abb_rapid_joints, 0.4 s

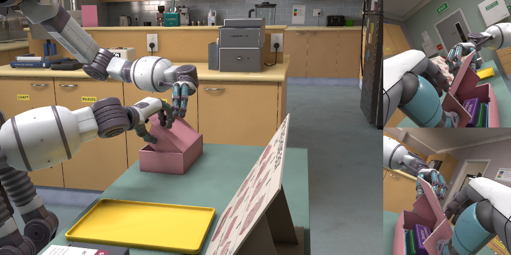R joints 15 33 -19 114 89 -43 -49, 545 -51 910, 21 61 -76, 44 64 63, 42, tips 21 27 153, 30 91 154, 6 90 154. L joints 33 46 -33 97 123 -57 -74, 572 130 912, -2 -65 -76, -20 75 -63, 43, tips 22 -28 153, 30 -91 155, 6 -91 154. Torso joints 540. Base. Camera 820 -1329 1269, -13 96 -26, 99 13 -2
T_ROB_R: MoveAbsJ [14.7,33.1,-18.9,113.6,88.5,-42.8,-48.9], vmax, fine, tool0;
T_ROB_R: g_MoveTo 42.4;
T_ROB_R: Set_thumb [21.4,27.4,153.0];
T_ROB_R: Set_index [29.8,90.6,154.3];
T_ROB_R: Set_middle [6.2,89.7,153.7];
T_ROB_L: MoveAbsJ [32.6,46.0,-33.1,96.7,123.3,-57.2,-73.8], vmax, fine, tool0;
T_ROB_L: g_MoveTo 42.7;
T_ROB_L: Set_thumb [22.1,-27.6,153.0];
T_ROB_L: Set_index [29.6,-90.7,154.9];
T_ROB_L: Set_middle [5.8,-90.7,154.2];
Set_torso [540.4];
Set_base [0.0,0.0,0.0];

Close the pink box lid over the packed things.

T_ROB_R: MoveAbsJ [18.8,36.7,-23.8,114.7,82.3,-48.6,-51.2], vmax, fine, tool0;
T_ROB_R: g_MoveTo 43.9;
T_ROB_R: Set_thumb [21.4,26.7,152.8];
T_ROB_R: Set_index [29.8,91.5,154.5];
T_ROB_R: Set_middle [6.2,90.5,153.6];
T_ROB_L: MoveAbsJ [35.8,47.7,-36.7,98.4,115.6,-61.2,-78.9], vmax, fine, tool0;
T_ROB_L: g_MoveTo 42.2;
T_ROB_L: Set_thumb [22.2,-27.2,153.0];
T_ROB_L: Set_index [30.6,-90.6,154.9];
T_ROB_L: Set_middle [5.8,-90.6,154.2];
Set_base [-0.2,0.1,0.0];
